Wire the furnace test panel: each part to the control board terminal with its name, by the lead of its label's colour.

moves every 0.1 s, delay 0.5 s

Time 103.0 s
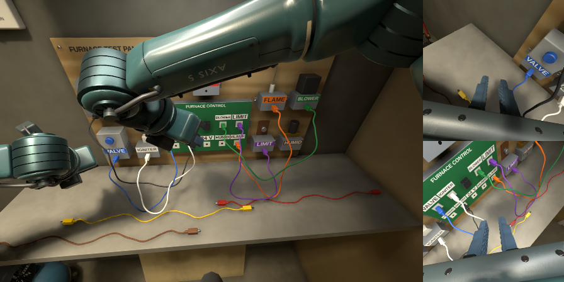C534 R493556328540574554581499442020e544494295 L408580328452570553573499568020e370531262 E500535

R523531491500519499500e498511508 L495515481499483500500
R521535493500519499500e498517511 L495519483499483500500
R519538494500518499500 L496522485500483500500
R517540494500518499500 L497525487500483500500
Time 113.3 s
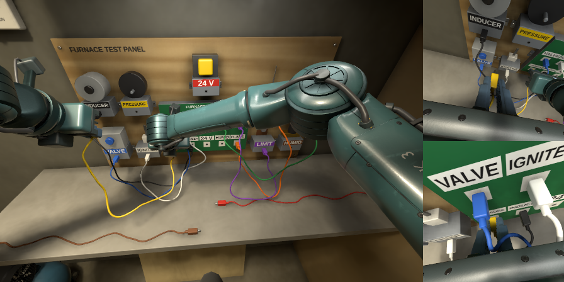C534 R467588369495571570600500507012e537522306 L430553335494570571600499510012e370524257 E500535

hold
hold
R500500499500500500510
R500500499500500500508
hold
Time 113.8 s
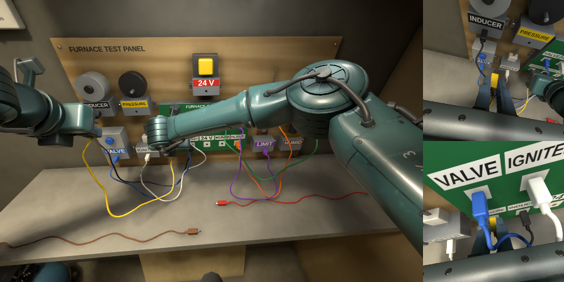C534 R467588369495570571600500507012e537522307 L430553335494570571600499510012e370524257 E500535

hold
R501499498
R502498489 L503500502
R502497477499500500500 L506499505
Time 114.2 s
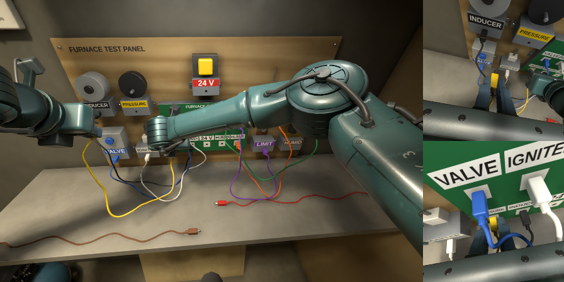C534 R467588369495570571600500507020e537522307 L430553335494570571600499510012e370524257 E500535

R502495466 L510498507
R503494457 L512499508501500501500
R503492453 L513499510
R504491453500502500500 L513498511
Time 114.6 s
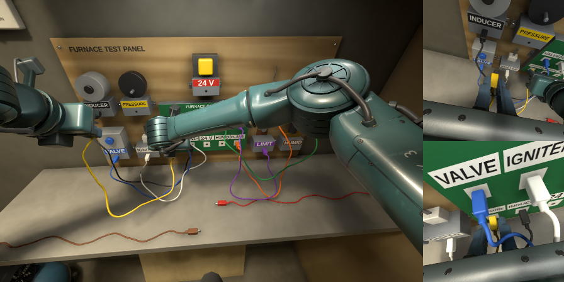C534 R468587367495570571600500507020e538521306 L430553335494570571600499510012e370523258 E500535

R511488456500506500500 L513498511
R519487461499511499500 L513499511
R533489475499514499500 L513500511501501500500
R545492488499516500500 L512500512
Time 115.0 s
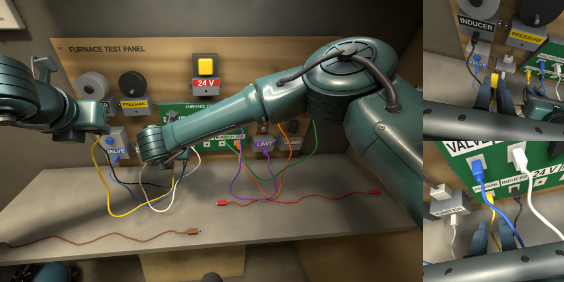C534 R469585349495571571600500507020e540514305 L435553339493570571600500510012e373520264 E500535

R552494497500517500500 L511500513
R552496503500517499500e526490497 L509500514
R548497507499515499500e526492497 L506501514
R541498509499512500500 L503501514
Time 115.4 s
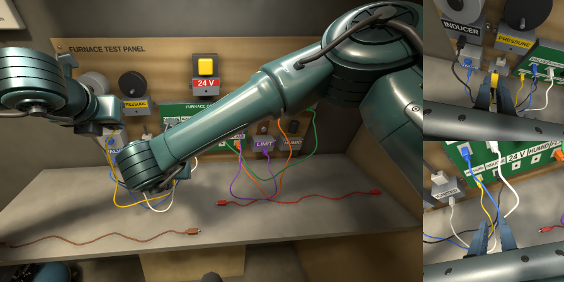C534 R478580333505571571600500493020e542506302 L441552344493569572600500509012e378517270 E500535

R527499513500508500500 L501501511
R512499514 L500501508
R503500509
R501500503
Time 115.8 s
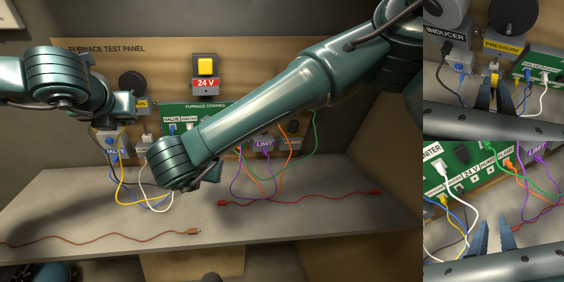C534 R500578334522571567595500470020e554502301 L445552350494569572600500509012e382515276 E500535

hold
hold
hold
L499499501
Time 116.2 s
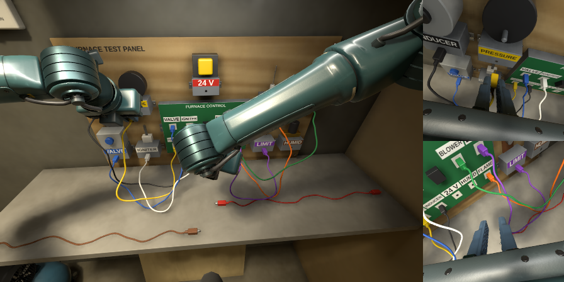C534 R507577338526571566593500463020e559502301 L445553353494569572600500509012e383515277 E500535

L499499506499499500500
L498500511e505496504
L499501511499500500500
L499501510
L499501510
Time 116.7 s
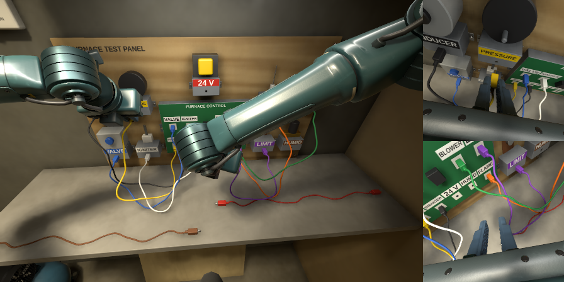C534 R507577339526571566593500463020e559502301 L445552353494569572600500509012e383515277 E500535

L498501511
L498501513
L497500515
L497501514
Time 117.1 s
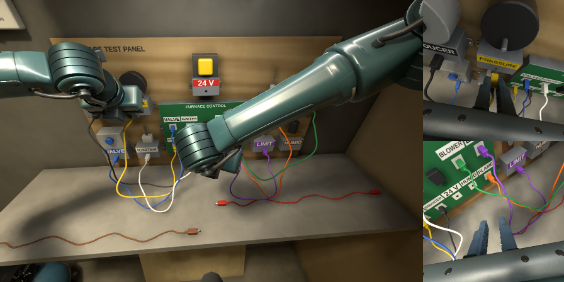C534 R507577339526571566593500463020e559502301 L445553358494570571600500509012e385514279 E500535

hold
hold
L498501508
L499501504
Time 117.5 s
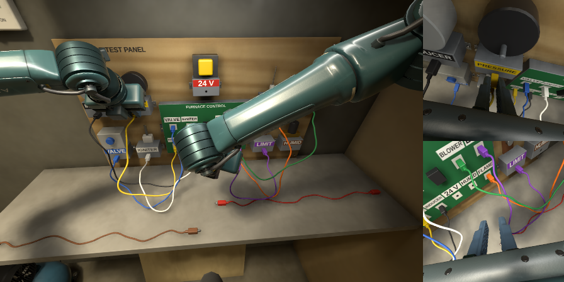C534 R507577339526570566593500463020e559502302 L444553361494571570600500509012e386514281 E500535

L499501501
L499501498
hold
hold
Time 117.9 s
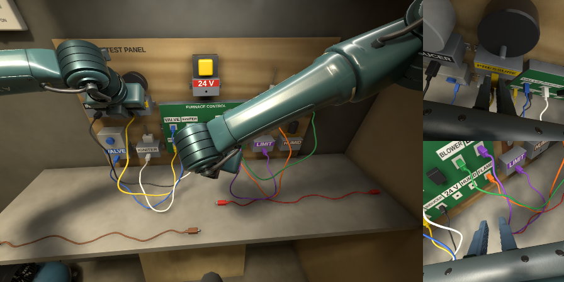C534 R507577339526571566593500463020e559502302 L444553361494571570600500509012e386514281 E500535

hold
L500500498499499500510
L500500498499499500508
hold
